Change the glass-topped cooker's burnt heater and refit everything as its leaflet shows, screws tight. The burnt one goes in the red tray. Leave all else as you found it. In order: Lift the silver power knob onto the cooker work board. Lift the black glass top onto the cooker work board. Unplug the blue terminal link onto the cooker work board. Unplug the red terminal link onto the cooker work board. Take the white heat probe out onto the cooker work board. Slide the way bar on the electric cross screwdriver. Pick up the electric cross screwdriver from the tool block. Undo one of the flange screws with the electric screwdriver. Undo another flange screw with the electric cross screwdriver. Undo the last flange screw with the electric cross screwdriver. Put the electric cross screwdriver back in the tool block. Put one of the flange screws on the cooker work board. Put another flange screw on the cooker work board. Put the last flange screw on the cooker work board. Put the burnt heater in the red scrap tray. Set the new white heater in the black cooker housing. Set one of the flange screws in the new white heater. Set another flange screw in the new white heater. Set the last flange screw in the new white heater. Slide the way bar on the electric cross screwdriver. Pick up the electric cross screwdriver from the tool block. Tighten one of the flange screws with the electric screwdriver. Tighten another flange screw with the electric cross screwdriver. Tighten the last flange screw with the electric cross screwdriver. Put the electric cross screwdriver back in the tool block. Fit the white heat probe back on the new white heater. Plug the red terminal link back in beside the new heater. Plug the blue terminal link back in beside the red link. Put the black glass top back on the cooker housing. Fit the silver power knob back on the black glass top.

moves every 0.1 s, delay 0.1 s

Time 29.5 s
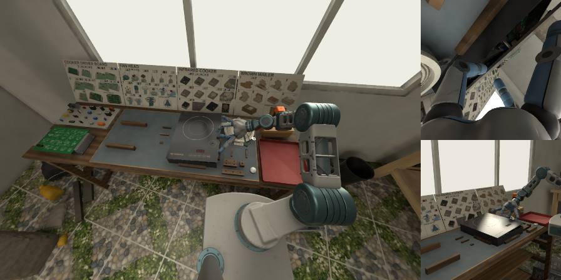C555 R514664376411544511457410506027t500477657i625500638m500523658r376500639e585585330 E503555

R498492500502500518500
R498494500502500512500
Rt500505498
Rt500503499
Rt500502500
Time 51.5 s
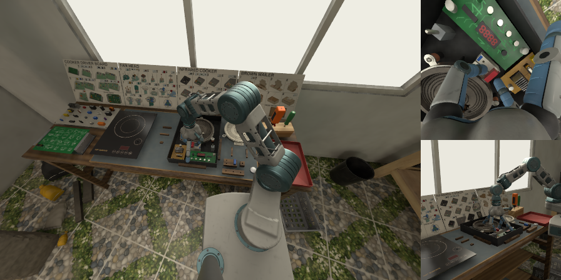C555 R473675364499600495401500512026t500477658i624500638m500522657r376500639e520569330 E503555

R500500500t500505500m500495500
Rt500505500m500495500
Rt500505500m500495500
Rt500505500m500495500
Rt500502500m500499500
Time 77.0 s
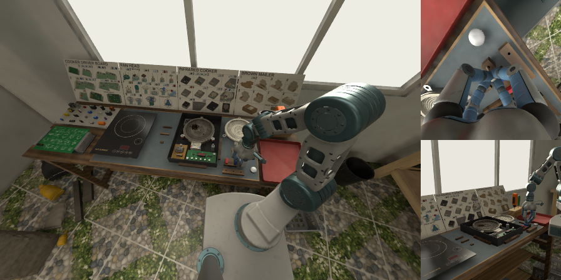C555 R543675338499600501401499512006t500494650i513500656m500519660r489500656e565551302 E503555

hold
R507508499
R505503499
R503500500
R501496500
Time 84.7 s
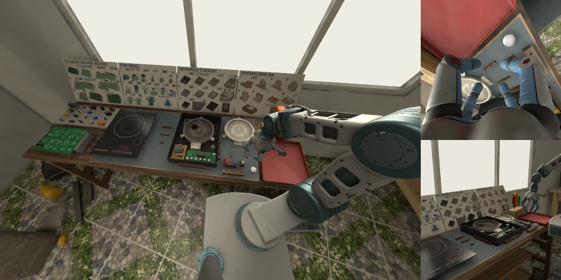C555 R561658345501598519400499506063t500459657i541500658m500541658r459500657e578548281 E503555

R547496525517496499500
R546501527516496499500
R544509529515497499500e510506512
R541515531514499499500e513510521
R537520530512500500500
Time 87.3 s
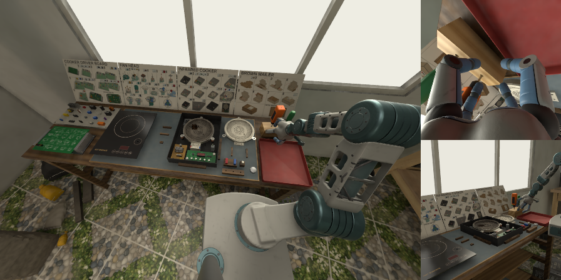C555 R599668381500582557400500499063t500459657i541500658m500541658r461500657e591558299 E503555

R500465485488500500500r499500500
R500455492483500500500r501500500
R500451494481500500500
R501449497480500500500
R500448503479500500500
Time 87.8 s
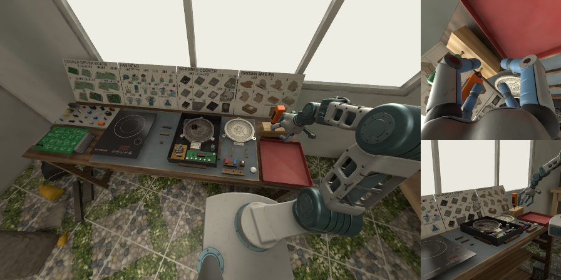C555 R599651374500592540400500499063t500459657i541500658m500541658r458500658e588551288 E503555

R500451514480500500500
R500455527481500499500
R500468538484500499500
R498485547488500500500
R498498545493500500500
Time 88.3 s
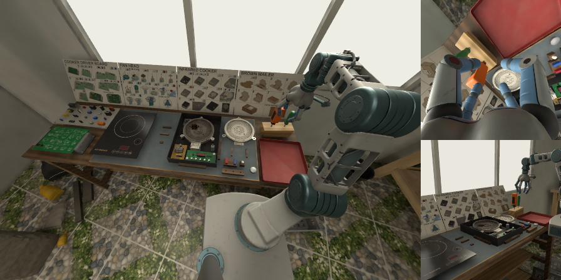C555 R599627382500600508400500499063t500459657i541500658m500541658r458500658e585554307 E503555

R499503536496500500500
R500503522
hold
R500500502
hold
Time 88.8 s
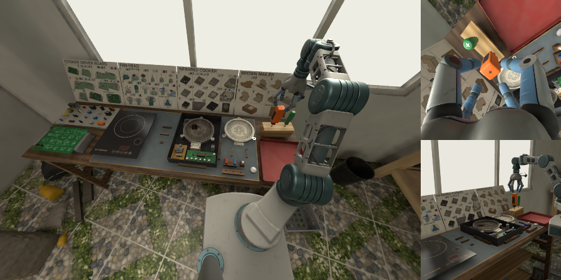C555 R599627397500600500400500500063t500459657i541500658m500541658r458500658e584563327 E503555

hold
hold
hold
R499512502498500500500
R498524504
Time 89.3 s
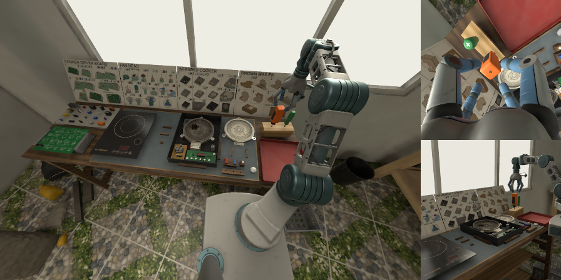C555 R599627398500600500400500499063t500459657i541500658m500541658r458500658e584563327 E503555

R498536503498501499500
R500539500
R500535499500500500500e505508501
R500526499e505507500
R500514499
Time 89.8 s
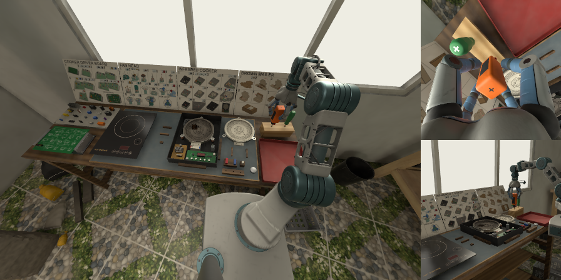C555 R598645398500600497400500500063t500459657i541500658m500541658r458500658e584567330 E503555

hold
R500500500
Rt500505500i495500500m500494500r506500500
hold
Rt500505500i495500500m500494500r506500500
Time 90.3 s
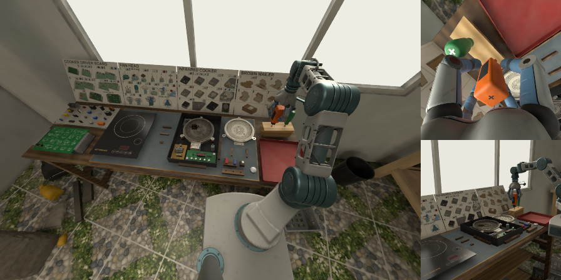C555 R598647398500600498400500500058t500461657i539500658m500539658r461500658e585568330 E503555

Rt500505500i495500500m500494500r506500500
R500500500t500505500i495500500m500494500r506500500
Rt500505500i495500500m500494500r506500500
Rt500505500i495500500m500494500r506500500
Rt500505500i495500500m500494500r506500500
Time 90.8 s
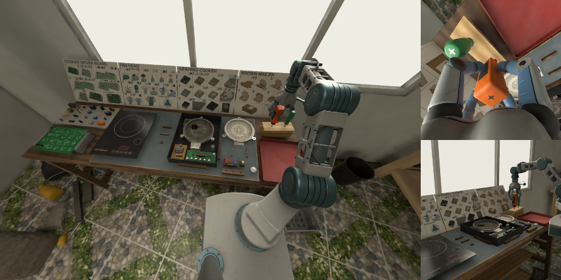C555 R598647398500600498400500500041t500469657i531500658m500529658r470500658e585568330 E503555

Rt500502500i495500500m500494500r506500500
Rt500505498i491500497m500490496r509500496
Rt500517492i474500487m500473486r527500486
R500501500t500528485i460500475m500459473r541500473
Rt500530483i456500470m500456468r544500469
hold
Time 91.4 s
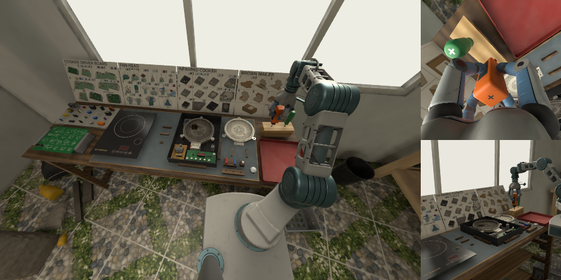C555 R598647398500600498400500500035t500472657i528500657m500526658r474500657e585568330 E503555

hold
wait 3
R500488500
R500475500
R500465500
R499461499
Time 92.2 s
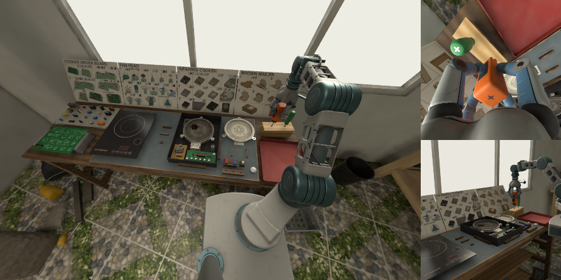C555 R598641398500600498400500500035t500472656i528500657m500526658r474500657e584567329 E503555

R496458493
R490459484
R480472470
R470489460
R461497460500500500500
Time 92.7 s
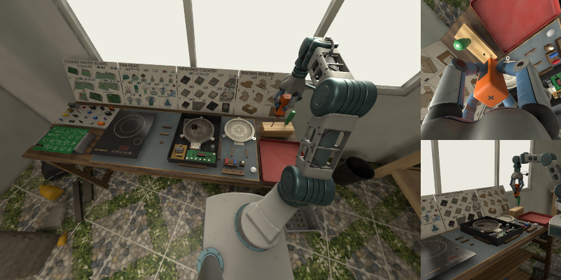C555 R592624389500600498400500500035t500472656i528500657m500526658r474500657e581559321 E503555

R454499466
R448500478
R445500488
R442500496e486499500
R441500499
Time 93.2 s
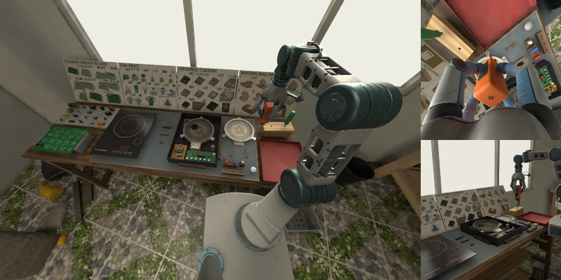C555 R566624376501600499400501500035t500472656i528500657m500526658r474500657e574551306 E503555

R442500499500500501500
R442501500
R442501500
R443500500
R442500500
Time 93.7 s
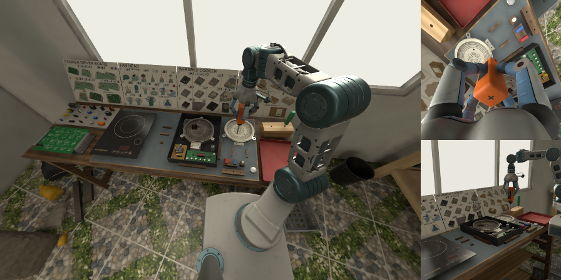C555 R536625376500600499400500500035t500472656i528500657m500526658r474500657e564552310 E503555

R443500500501500500500
R445500500
R450501499
R463506499
R478512500
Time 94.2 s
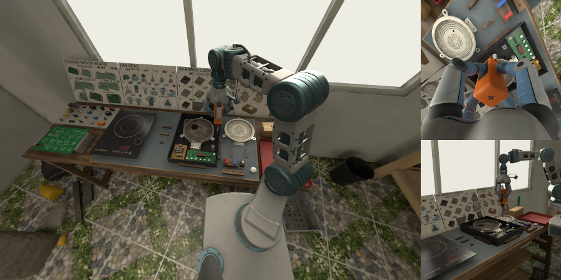C555 R507625376501600500400501500035t500472656i528500657m500526658r474500657e549553317 E503555

R491517500
R498517500
R501510500
hold
R501499499
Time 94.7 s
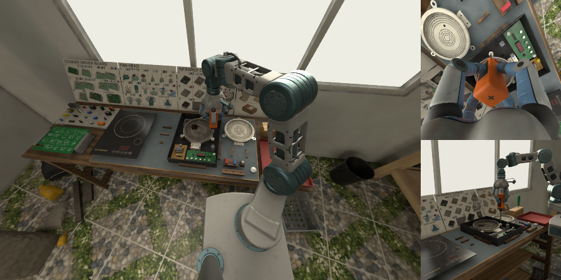C555 R503633376500600500400500501035t500472656i528500657m500526658r474500657e545555319 E503555

hold
R500499500
R500501500
R499504500500500501500
R499504500
hold
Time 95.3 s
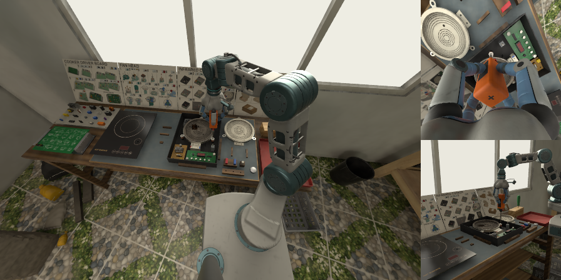C555 R503634376500600500400500500035t500472656i528500657m500526658r474500657e546555319 E503555

hold
hold
R500502500
R501505500t500528484
R501506500
R500506499
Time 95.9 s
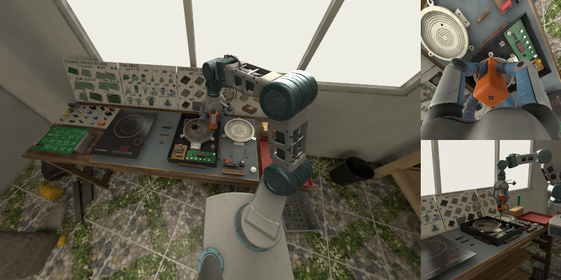C555 R503636376499600500400499500035t500472656i528500657m500526658r474500657e546555320 E503555

hold
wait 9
Rt500527485i457499470r543499469
hold
hold
hold
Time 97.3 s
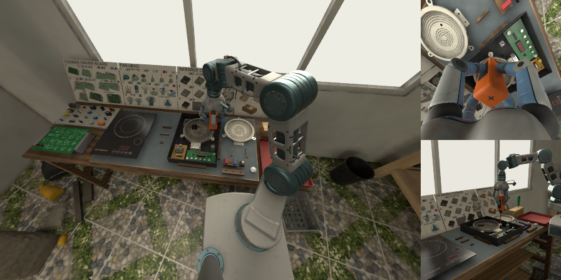C555 R503636377499600500400499501035t500472656i528500657m500526657r474500657e546555320 E503555

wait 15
Rt500527486i457499470m501456468r543499470
hold
hold
hold
hold
hold
hold
hold
Ri457499470r543499469
hold
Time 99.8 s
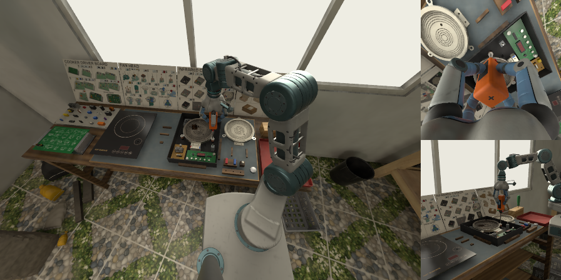C555 R503636376499600500400499501035t500472656i528500657m500526657r474500657e546555320 E503555

Ri457499470m501456467r543499469
Ri457499470m501456467r543499469
Ri457499470m501456467r543499469
Ri457499470m501456468r543499470
Ri457499470m501456468r543499470
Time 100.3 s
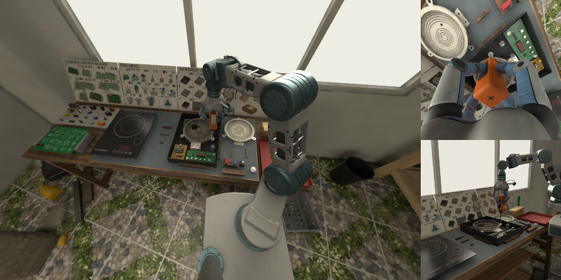C555 R503636377499600500400499501034t500472656i528500657m500526657r474500657e546555320 E503555

Ri457499470m501456467r543499469
Ri457499470m501456467r543499469
Rt500527487i457499470m501456468r543499470
Ri457499470m501456468r543499470
Ri457499470m501456468r543499470
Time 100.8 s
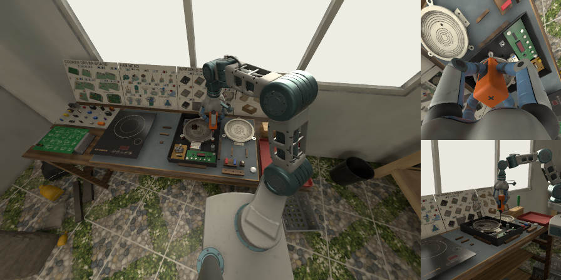C555 R503636377499600500400499501035t500472656i528500657m500526657r474500657e546555320 E503555

Ri457499470m501456467r543499469
Ri457499470m501456467r543499469
Ri457499470m501456467r543499469
Ri457498470m501456467r543498469
Ri457498470m501456467r543498469
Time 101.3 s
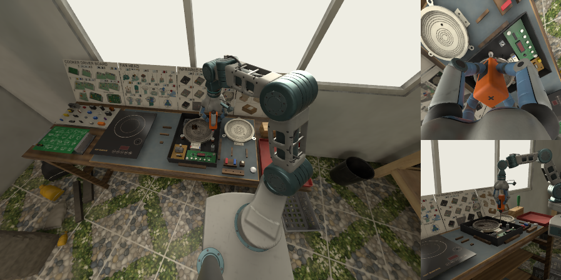C555 R503635377499600500400499501035t500472656i528500657m500526657r474500657e546555320 E503555

Ri457498470m501456468r543498470
Ri457498470m501456468r543498470
Ri457498470m501456467r543498469
Ri457498470m501456467r543498469
Ri457498470m501456467r543498469
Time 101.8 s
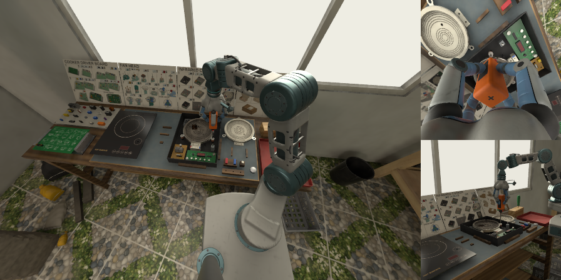C555 R503635377499600500400499501035t500472656i528500657m500526657r474500657e546555320 E503555

R501507500i457498470m501456468r543498470
R501501500i457498470m501456468r543498470
R500496500i457498470m501456468r543498470
R500495500i457498469m501456467r543498469
R500495500i457498470m501456467r543498469
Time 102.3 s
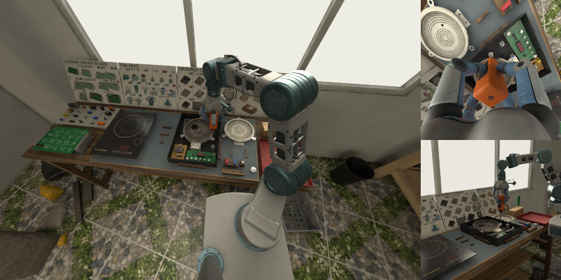C555 R503635376499600500400499501035t500472656i528500657m500526657r474500657e546555319 E503555

Ri457498470m501456467r543498469
Ri457498470m501456467r543498469
Ri457498469m501456467r543498469
R499494500i457498469m501456467r543498469
R496485500i457498469m501456467r543498469
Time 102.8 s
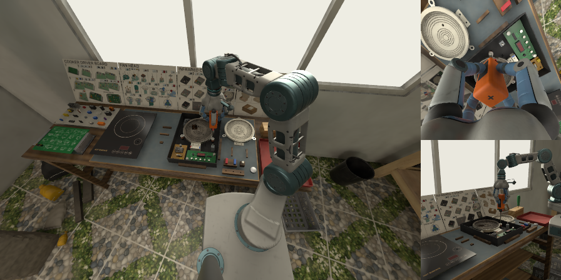C555 R503634376499600500400499500035t500472656i528500657m500526657r474500657e546555319 E503555

R485483502i457498470m501456467r543498469
R469490504i457498469m501456467r543498469e480508511
R453498506i457498469m501456467r543498469e469513517
R446501506i457498469m501456467r543498469
R444500506i457498469m501456467r543498469
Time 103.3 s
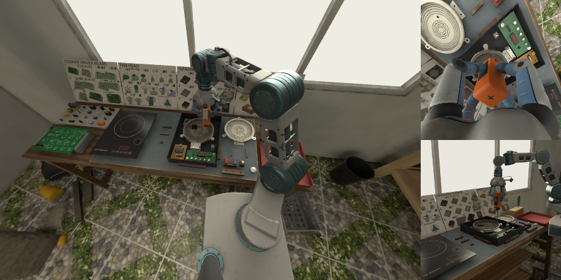C555 R491629378500600499400500500035t500472656i528500657m500526657r474500657e538557323 E503555

R443501506500500500500i457498469m501456467r543498469
R444501507i457498469m501456467r543498469
R448501506i457498469m501456467r543498469
R459503505i457498469m501456467r543498469
R474509503i457498469m501456467r543498469
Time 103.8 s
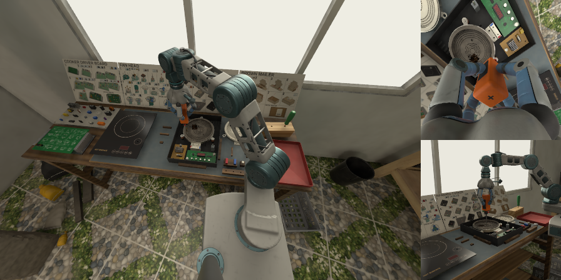C555 R462630381500600499400500501035t500472656i528500657m500526657r474500657e515566333 E503555

R488510502i457498469m501456467r543498469
Ri457498469m501456467r543498469
R500500499i457498469m501456467r543498469
Ri457498469m501456467r543498469
Ri457498469m501456467r543498469
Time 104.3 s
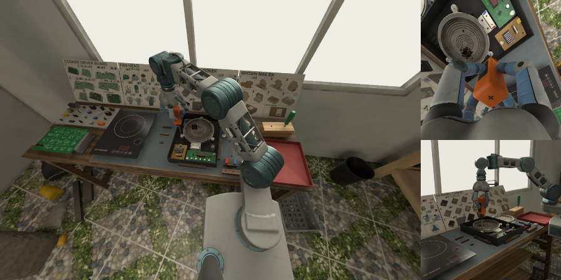C555 R454633382500600499400500500035t500472656i528500657m500526657r474500657e508569334 E503555

Ri457498469m501456467r543498469
R500501500i457498469m501456467r543498469
R500504500501500499500i457498469m501456467r543498469
Ri457498469m501456467r543498469
R500501499i457498469m501456467r543498469
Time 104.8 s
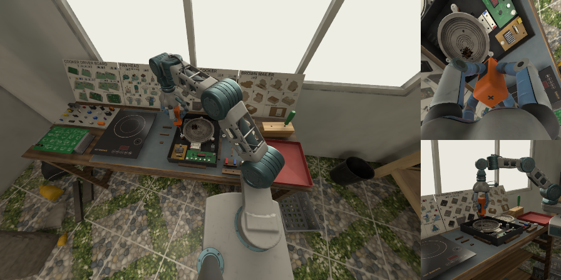C555 R455634382500600500400500501035t500472656i528500657m500526657r474500657e508569334 E503555

Ri457498469m501456467r543497469
Ri457497469m501456467r543497469
Ri457497469m501456467r543497469
Ri457497469m501456467r543497469
Ri457497469m501456467r543497469
R500501499i457497469m501456467r543497469
R500503499i457497469m501456467r543497469
R500505499i457497469m501456467r543497469
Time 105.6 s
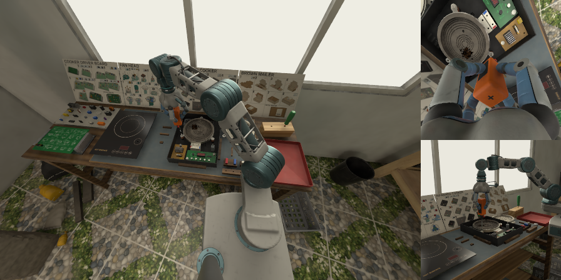C555 R455635382501600500400501501035t500472656i528500657m500526657r474500657e508570334 E503555

R500505499i457497469m501456467r543497469
R501506500i457497469m501456467r543497469
Ri457497469m501456467r543497469
Ri457497469m501456467r543497469
Ri457497469m501456467r543497469
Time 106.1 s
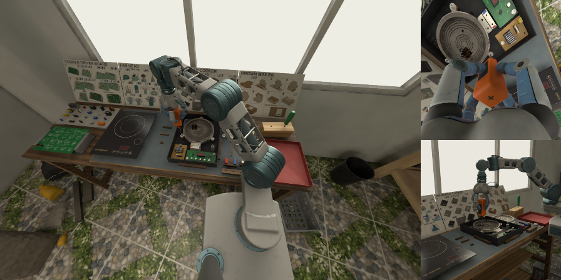C555 R454636382500600501400500501035t500472656i528500657m500526657r474500657e508570334 E503555

Ri457497470m501456468r543497470
R500505500499499500500i457497470m501456468r543497470
Ri457497469m501456467r543497469
Ri457497469m501456467r543497469
Ri457497470m501456468r543497470
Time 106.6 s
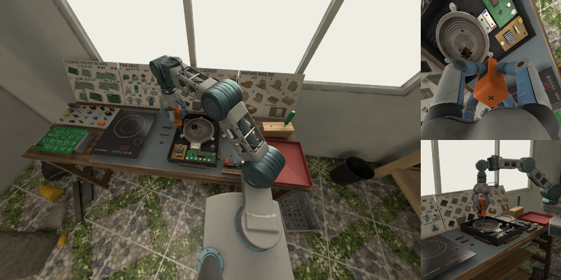C555 R454636382500600500400500500035t500472656i528500657m500526657r474500657e508570334 E503555

Ri457497470m501456468r543497470
Ri457497470m501456468r543497470
Ri457497469m501456467r543497469
Ri457497469m501456467r543497469
Ri457497470m501456468r543497470
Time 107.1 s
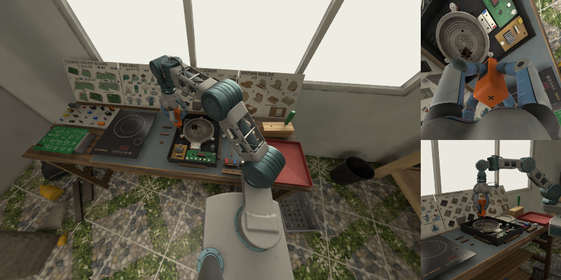C555 R454636382500600500400500500035t500472656i528500657m500526657r474500657e508570334 E503555

Ri457497470m501456468r543497470
Ri457497470m501456468r543497470
Ri457497470m501456468r543497470
Ri457497470m501456468r543497470
Ri457497470m501456468r543497470
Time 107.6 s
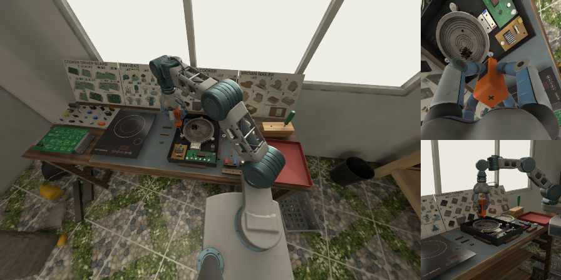C555 R454636382500600501400500500035t500472656i528500657m500526657r474500657e508570334 E503555

Ri457497470m501456468r543497470
Ri457497470m501456468r543497470
Ri457497470m501456468r543497470
Ri457497470m501456468r543497470
Ri457497470m501456468r543497470
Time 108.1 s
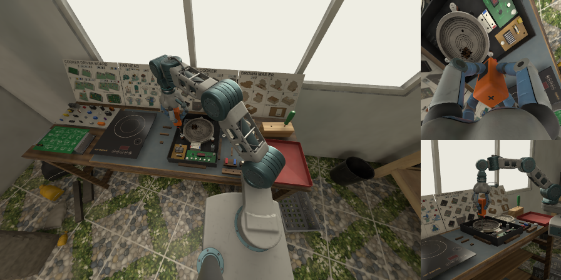C555 R454635382500600501400500500035t500472656i528500657m500526657r474500657e508570334 E503555

Ri457497470m501456468r543497470
Ri457497470m501456468r543497470
Ri457497470m501456468r543497470
Ri457497470m501456468r543497470
Ri457497470m501456468r543497470
